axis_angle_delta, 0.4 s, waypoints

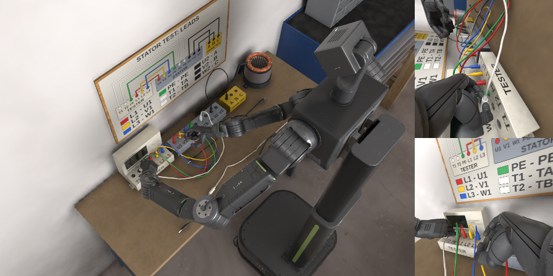R 457 269 982, 10 81 -57, 99 -1 15, 8, tips 15 25 91, 15 54 91, 5 37 62, -8 34 55, -18 32 50. L 527 460 915, 66 21 -72, -31 95 0, 2, tips 15 -28 89, 16 -49 91, 5 -36 60, -8 -34 54, -18 -33 49. Base. Camera -181 824 2383, 37 -38 -85, -72 -70 1

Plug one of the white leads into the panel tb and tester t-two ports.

right position: 0.0 0.0 0.0; thumb: 0.1 0.0 0.0; index: 0.0 0.0 0.0; middle: 0.0 0.0 -0.1; ring: 0.0 0.0 0.0; little: 0.0 0.0 0.0
left position: -0.1 0.3 0.6; rotation: -0.92 -0.08 -0.37 0.1; gripper: 0.0; thumb: 0.2 -1.9 -1.0; index: 0.4 1.7 -1.1; middle: 0.1 0.0 -0.4; ring: 0.0 0.0 -0.3; little: 0.1 0.0 -0.3
base: 0.0 0.0 0.0
